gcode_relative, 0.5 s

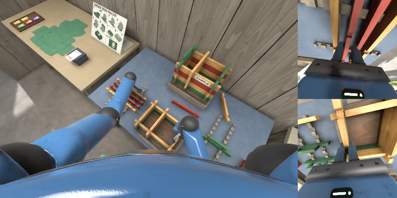R 270 -172 141, 0 1 -100, 63 77 0, 14. L 625 166 64, 19 24 -95, -78 63 0, 28. Base. Head 0 62. Camera 95 0 927, 47 0 -88, 0 -100 0

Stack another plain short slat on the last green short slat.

T1 G91 G1 X0.5 Y0.8 Z-19.5 A0.0 B0.0 C0.0 S0.0
T2 G91 G1 X0.1 Y0.2 Z-18.3
